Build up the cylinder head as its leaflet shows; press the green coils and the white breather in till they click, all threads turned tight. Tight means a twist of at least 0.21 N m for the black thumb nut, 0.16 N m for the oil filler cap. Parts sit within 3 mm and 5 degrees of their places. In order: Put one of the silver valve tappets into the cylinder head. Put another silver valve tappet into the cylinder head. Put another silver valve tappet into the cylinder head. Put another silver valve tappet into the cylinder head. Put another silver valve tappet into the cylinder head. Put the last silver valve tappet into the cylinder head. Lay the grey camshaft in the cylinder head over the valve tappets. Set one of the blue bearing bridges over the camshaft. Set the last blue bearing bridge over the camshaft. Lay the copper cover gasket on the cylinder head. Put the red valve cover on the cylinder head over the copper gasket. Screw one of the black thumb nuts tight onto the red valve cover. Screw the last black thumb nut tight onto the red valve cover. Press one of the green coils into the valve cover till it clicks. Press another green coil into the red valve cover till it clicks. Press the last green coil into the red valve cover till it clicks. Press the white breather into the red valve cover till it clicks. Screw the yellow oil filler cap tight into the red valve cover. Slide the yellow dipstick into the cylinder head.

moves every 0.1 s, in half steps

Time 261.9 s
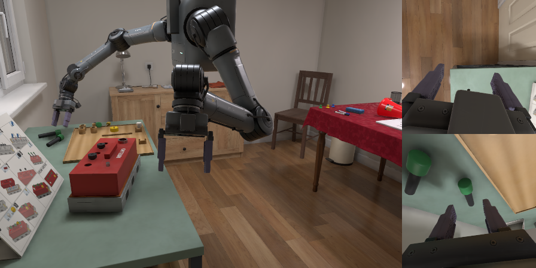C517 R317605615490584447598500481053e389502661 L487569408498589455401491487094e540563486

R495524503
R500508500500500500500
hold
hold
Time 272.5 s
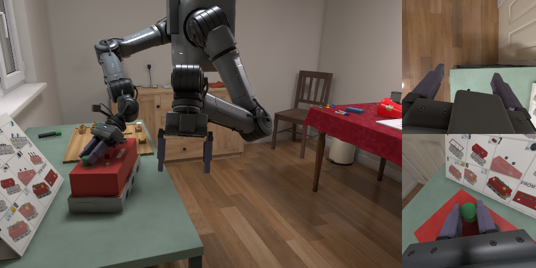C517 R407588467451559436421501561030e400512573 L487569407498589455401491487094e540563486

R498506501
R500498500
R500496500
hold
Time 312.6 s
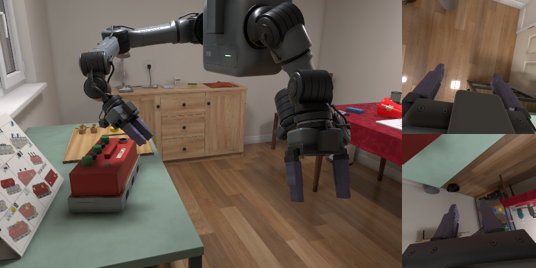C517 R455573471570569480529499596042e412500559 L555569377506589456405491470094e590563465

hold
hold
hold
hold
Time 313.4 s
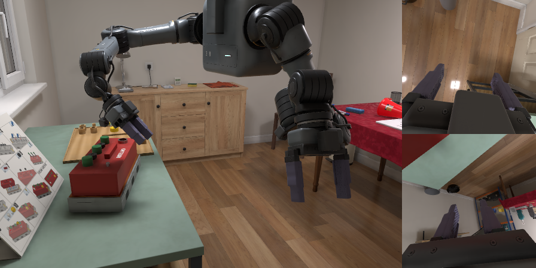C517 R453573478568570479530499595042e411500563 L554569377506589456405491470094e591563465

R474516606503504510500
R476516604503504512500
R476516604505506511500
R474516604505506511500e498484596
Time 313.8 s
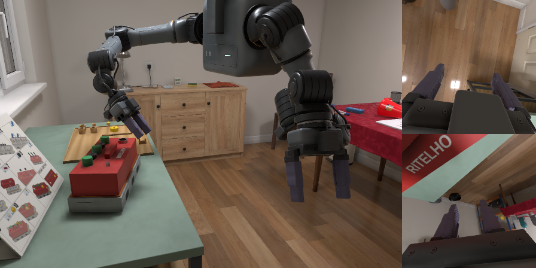C517 R447577502561576479534499594042e407500586 L554569378506590456405491470094e591563465

R474516604505504511500e506482594
R475516602505504511503e512488592
R476516604505506511500e516486591
R474516604505506511500
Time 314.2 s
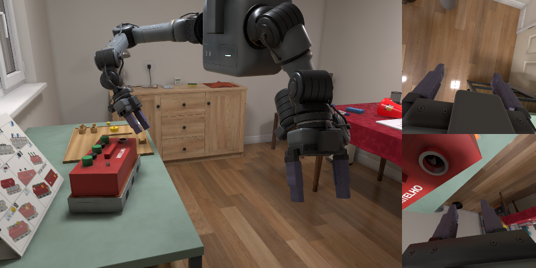C517 R441580525553582479538499592045e410496607 L554569378506590456405491470094e591563465

R474516604506506513500
R474516604506504513500
R474516604505504511500
R474516604507506511504
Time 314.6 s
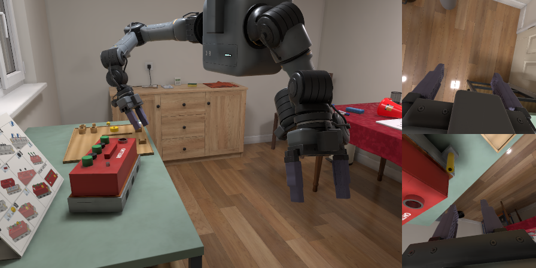C517 R435584548544587480542500591049e418494627 L554569378506590456405491470094e591562465

R476514604507506513500
R473516602506506513500
R474516604505504511500
R474516604507504511500
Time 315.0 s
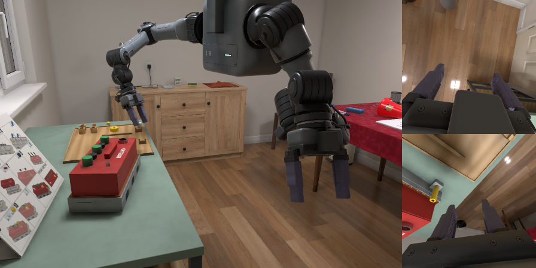C517 R429587572535592482546500589049e430493644 L554569378506590456405491470094e591562465

R474516604507506513500
R474516604507506513503
R474514604507506511500
R474514604507506511500
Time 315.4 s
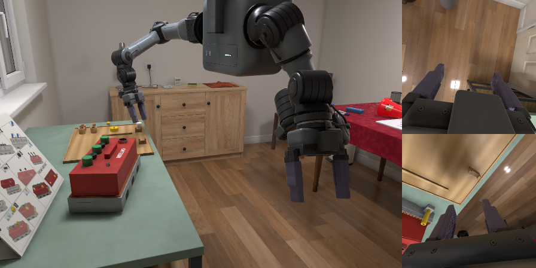C517 R424591595526595485550500587052e444492656 L554569378506590456405491470094e591562465

R474514604507506511500e561500536
R474516606507506513500e560504530
R476516604507506513500e555502527
R473514602507506511500e549498520
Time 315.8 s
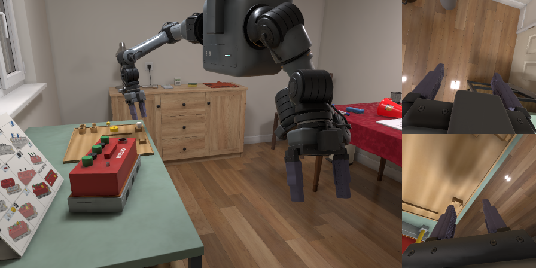C517 R418594619517598489554500584052e457492663 L554569378506590456405491470094e591563465

R472514605507504511500
R472514607507504513500
R474514606507506513500
R474514606509506510500
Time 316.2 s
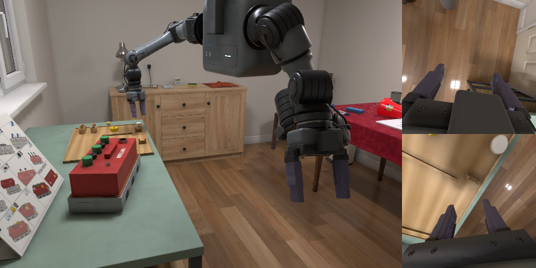C517 R412597643509599494557500582052e465490666 L554569378506590456405491470094e591563464

R474514604509506510500e518502506 Le500498500
R473516602507506513500e514504507
R477524593507504511500e504502499
R483532577506504507500
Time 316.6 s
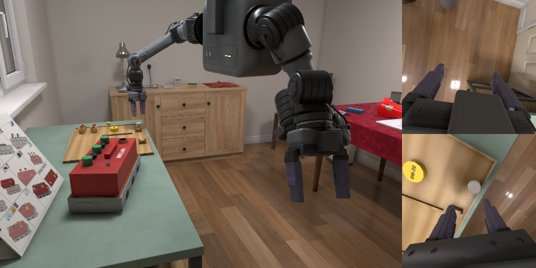C517 R407602664501600499560500580052e467491667 L554569378506590456405491470094e591563464

R488538547
R495538522
R498524507
hold
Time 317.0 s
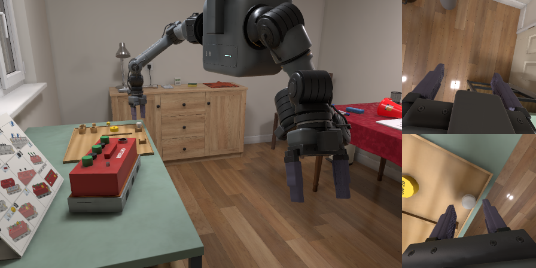C517 R405608669501600500561500579052e463492665 L554569378506590456405491470094e591563465

hold
R500498500501500502500
hold
hold
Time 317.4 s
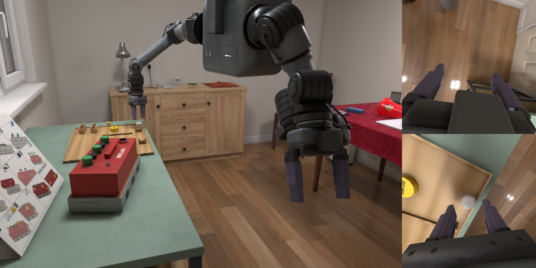C517 R406608669500600500561500579052e463491666 L554569378506590456405491470094e591563465

R499500498
hold
R500508500
R500524500
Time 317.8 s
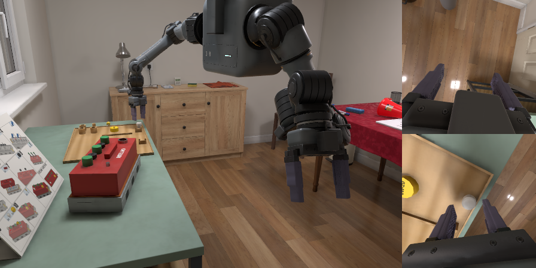C517 R405610669500600500561500579052e463492665 L554569378506590456405491470094e591563465

R499534498
R499534498
R500532500e470500489
R500528500e470500489
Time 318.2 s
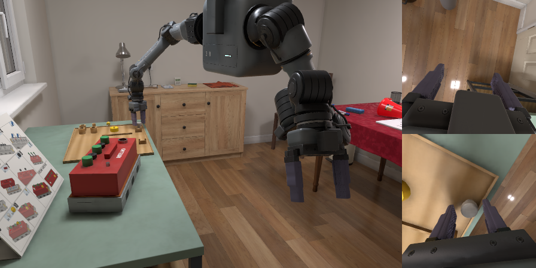C517 R405617669500600500561500579052e457492663 L554569378506590456405491470094e591563464

R502520499e481500492
R500508500
hold
hold
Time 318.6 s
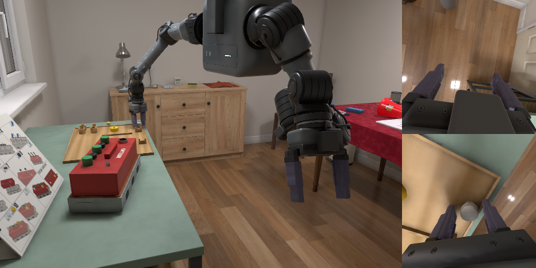C517 R405619669500600500561500579052e454492662 L554569378506590456405491470094e591563465

R500500500502500499460
R502500499502500499460
R500500500500500500460
hold
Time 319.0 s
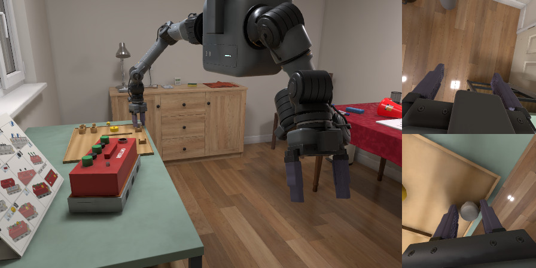C517 R405619669500600500561500579037e454492662 L554569378506590456405491470094e591563465

R500500500500500500460
R499500498500500500469
hold
hold
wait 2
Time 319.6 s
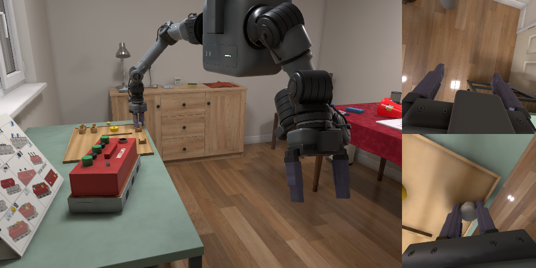C517 R405619669500600500561500579030e454492662 L554569378506590456405491470094e591563465

R501478498
R502456491
R503452472
R505458447499496498500
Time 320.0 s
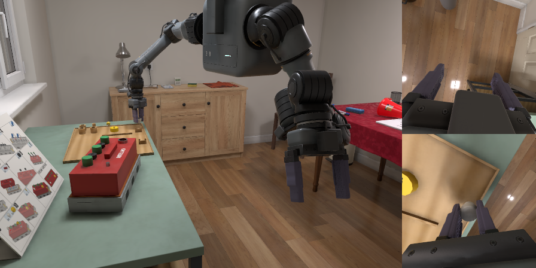C517 R406610664500600501561500580030e460490664 L554569378506590456405491470094e591563465

R506468420499494498500
R507476403500494500500
R510480396500492500500e498504499
R511480394498492501500e493506498
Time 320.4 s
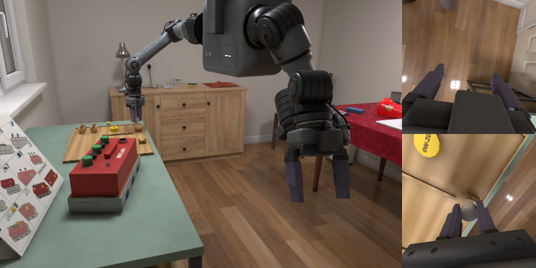C517 R408605643500600501556500583030e462489665 L554569378506589456405491470094e591563464

R509480394498492501500e481508492
R509482394499492498500
R509482394499492498500
R510480396500492500500
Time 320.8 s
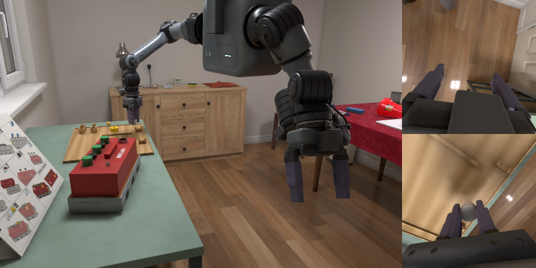C517 R410600619500600500551500586030e456491662 L554569378506589456405491470094e591563464

R510480396500492500500
R509480394499492498500
R509480394499492498500
R510480396500492500500
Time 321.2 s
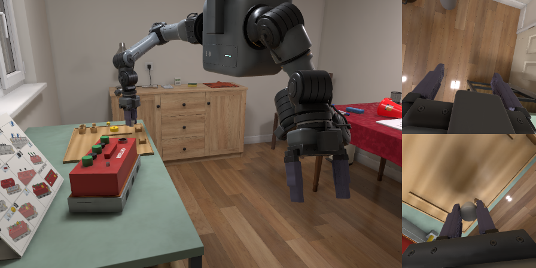C517 R412596595500600501545499589030e443493655 L554569378506589456405491470094e591563464

R510482396500492500500e430506446
R509482394498492501500e429502434
R509480394500492500500
R510480396499492498500
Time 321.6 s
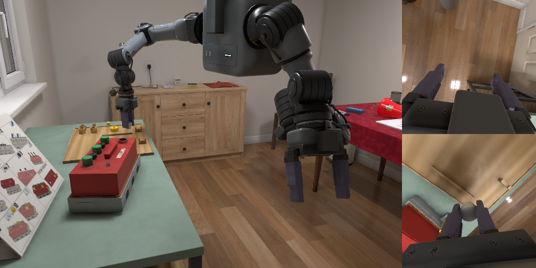C517 R414591572500600500540500592030e427494640 L554569378506589456405491470094e591562465

R510480396499492498500
R510480396500492500500e441500404
R509480394500492500500e445484394
R510480396500492500500e452466391 Le497498505
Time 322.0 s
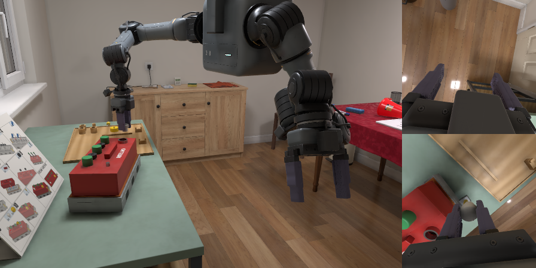C517 R417587548500600500534499594030e414493619 L554569378506589456405491470094e591562465

R508480397498492501500e461464390
R510480396498492501500e473474391 Le499504498
R509480394500492500500e481470389
R509480394500492500500e491470387
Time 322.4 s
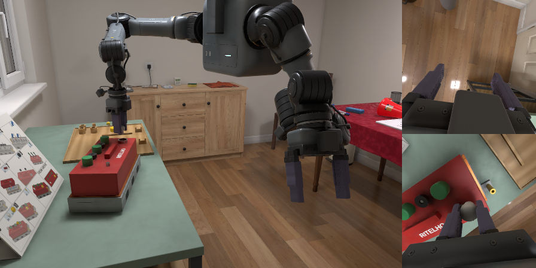C517 R419583525500600500528500596030e407486594 L554569378506589456405491469094e591563465

R510480396500492500500e498476397
R510480396500492500500e507470395
R510480396500492500500e516472395
R507480395498492501500e520482404
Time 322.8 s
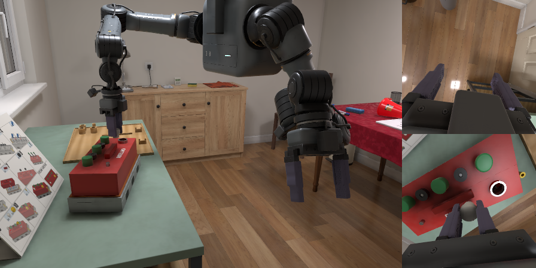C517 R421578501500600501522499598030e409480570 L554569378506589456405491470094e591563465

R509482394498492501500
R510482396500492500500
R510488396500492500500
R508498398498492501500
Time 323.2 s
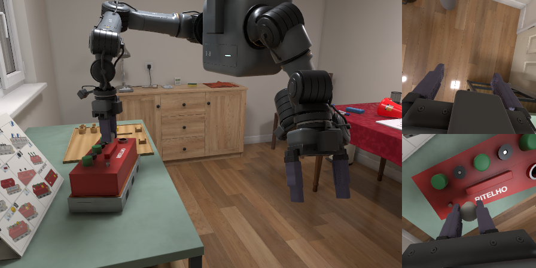C517 R423575478500600501516499599030e416479548 L554569378506589456405491470094e591563465

R507516417498494501500
R506534443498496501500
R502544468
R499542488
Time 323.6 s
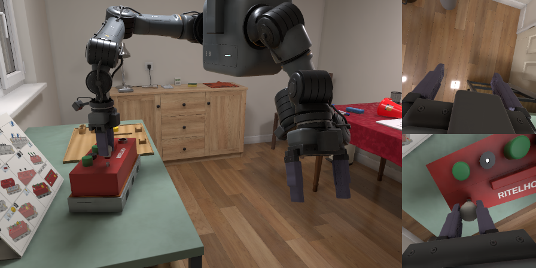C517 R424583467500600500513500599030e423484535 L554569378506589456405491470094e591563465

R499526498
R500508500
hold
hold
R501508502502500499500
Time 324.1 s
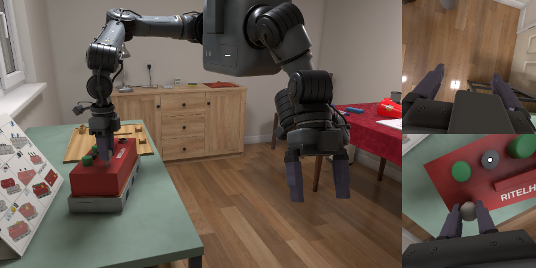C517 R424585466500600500513500599030e423487535 L554569378506590456405491470094e591563465

R499514502
R501516502
R500512500
R500508500
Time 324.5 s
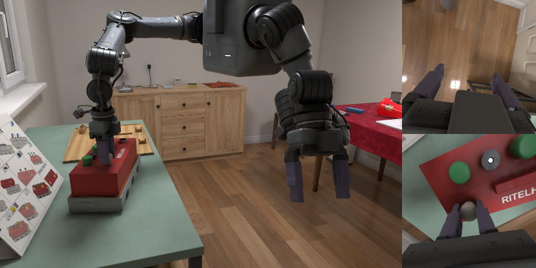C517 R424588467500600500513500599030e424489534 L554569378506590456405491470094e591563465

hold
hold
hold
R500508500
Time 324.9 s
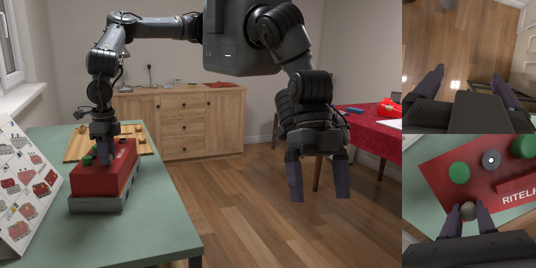C517 R424588467500600500513500599030e424489534 L554569378506590456405491470094e591563465

R500516500
R500518500
R500522500
R500530500
